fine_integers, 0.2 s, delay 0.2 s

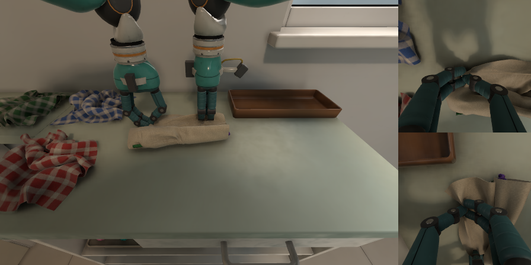R 518 -18 821, 1 0 -100, -100 1 -1, 0, tips 0 -4 141, 12 6 144, -12 6 144. L 497 129 814, -1 1 -100, 4 -100 -1, 0, tips 0 4 142, 12 -6 144, -12 -5 144. Base. Head 0 42. Camera 192 0 1050, 74 0 -67, 0 -100 0
51766,-1795,82140,-22054,22293,-76,0,0,-445,14142,1151,596,14417,-1152,644,14447,49712,12854,81431,-31355,-602,140,0,0,398,14171,1152,-612,14401,-1152,-482,14366,0,0,0,-15,7331

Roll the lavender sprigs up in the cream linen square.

51390,-1794,83590,-21873,22107,-477,0,0,1146,13214,1151,-709,13763,-1152,-840,13716,49654,13065,82893,-31353,-599,153,0,0,-1273,13173,1151,867,13692,-1151,796,13754,-2,4,0,-21,7330
